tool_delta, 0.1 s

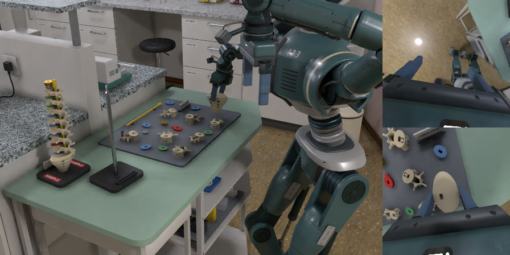R 96 738 1814, -20 97 13, 57 1 82, 56. L 138 378 961, 0 100 0, -17 0 99, 110. Base. Camera 1639, -1 44 90, 100 2 0

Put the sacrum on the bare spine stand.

R514469466503500490498 L500500500 B500500500
